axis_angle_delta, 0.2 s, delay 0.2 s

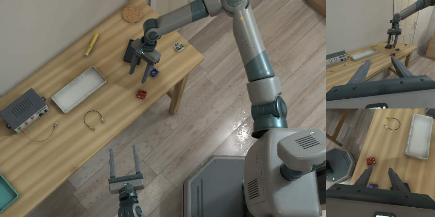R 569 -477 64, 21 38 -90, 79 -61 -8, 60. L 613 -114 141, 16 -96 -23, -98 -18 7, 80. Camera 545 231 1614, -6 -34 -94, -100 -2 7

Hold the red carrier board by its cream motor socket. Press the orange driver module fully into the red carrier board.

right position: 0.7 -8.2 -0.3; rotation: -0.32 0.40 -0.86 23.0; gripper: 6.1
left position: -1.8 -11.2 -1.5; rotation: 0.49 -0.16 -0.86 16.2
